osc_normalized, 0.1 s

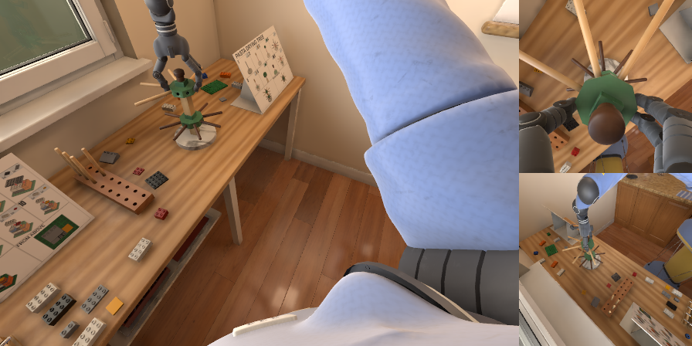R 974 -92 249, 0 0 -100, -18 -98 0, 84, tips 0 -55 177, 15 55 178, -15 48 178. Base. Camera 129 -35 688, 59 -26 -76, -40 -91 0

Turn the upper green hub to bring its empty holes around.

[0.000, 0.000, 0.000, 0.000, 0.000, 0.000, -0.11, 0.000, -0.014, 0.000, 0.000, 0.013, 0.000, 0.000, 0.019, 0.000, 0.000, 0.000, 0.000]
